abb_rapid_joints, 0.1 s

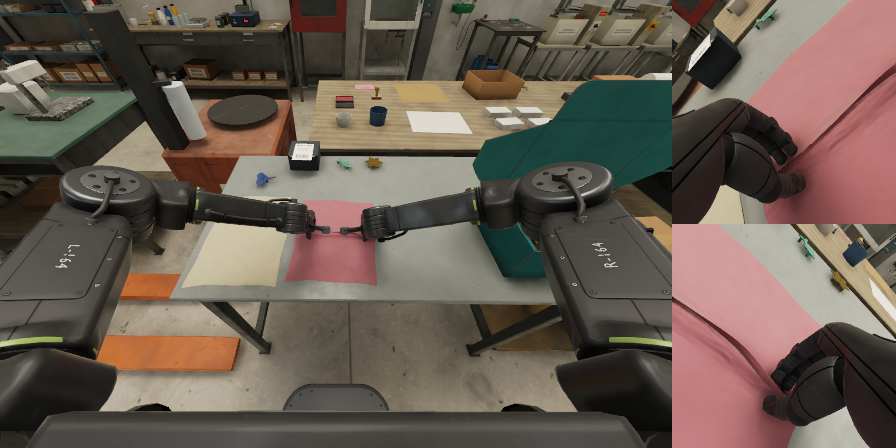R joints 89 26 -122 97 -140 57 -79, 556 -90 13, 0 0 -100, 100 -6 0, 13, tips 12 25 105, 18 50 105, 4 51 105, -11 44 103, -23 47 92. L joints 88 26 -120 94 40 -51 93, 567 82 13, 0 -1 -100, -100 6 0, 15, tips 12 -23 105, 20 -51 105, 5 -51 105, -8 -34 55, -17 -33 50. Torso joints 759. Base. Head 0 50. Camera 129 0 575, 64 0 -77, 0 -100 0
T_ROB_R: MoveAbsJ [88.9,25.7,-122.2,96.6,-139.9,56.9,-78.8], vmax, fine, tool0;
T_ROB_R: g_MoveTo 12.9;
T_ROB_R: Set_thumb [12.5,24.6,104.6];
T_ROB_R: Set_index [17.6,49.6,105.3];
T_ROB_R: Set_middle [3.5,50.8,105.0];
T_ROB_R: Set_ring [-10.8,44.4,102.7];
T_ROB_R: Set_little [-23.5,47.1,91.7];
T_ROB_L: MoveAbsJ [87.6,26.3,-120.3,94.0,40.4,-51.3,92.6], vmax, fine, tool0;
T_ROB_L: g_MoveTo 15.4;
T_ROB_L: Set_thumb [12.2,-23.2,104.7];
T_ROB_L: Set_index [19.7,-51.3,105.2];
T_ROB_L: Set_middle [5.0,-51.0,104.9];
T_ROB_L: Set_ring [-8.3,-33.7,55.5];
T_ROB_L: Set_little [-17.5,-33.3,49.5];
Set_torso [758.8];
Set_base [0.0,0.0,0.0];
Set_head [0.0,49.9];

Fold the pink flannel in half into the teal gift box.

T_ROB_R: MoveAbsJ [88.7,25.6,-122.3,96.3,-140.0,56.7,-78.9], vmax, fine, tool0;
T_ROB_R: g_MoveTo 3.9;
T_ROB_R: Set_thumb [12.5,30.6,104.6];
T_ROB_R: Set_index [17.6,44.6,105.3];
T_ROB_R: Set_middle [3.6,46.8,105.0];
T_ROB_R: Set_ring [-10.8,38.4,101.7];
T_ROB_R: Set_little [-23.5,42.1,91.7];
T_ROB_L: MoveAbsJ [87.4,26.3,-120.4,93.7,40.1,-51.2,92.7], vmax, fine, tool0;
T_ROB_L: g_MoveTo 6.4;
T_ROB_L: Set_thumb [12.2,-28.1,103.8];
T_ROB_L: Set_index [19.7,-46.3,105.2];
T_ROB_L: Set_middle [5.0,-47.0,104.9];
T_ROB_L: Set_ring [-8.7,-33.8,55.1];
T_ROB_L: Set_little [-17.8,-33.1,48.9];
Set_base [0.1,-0.2,0.0];
Set_head [0.2,50.0];
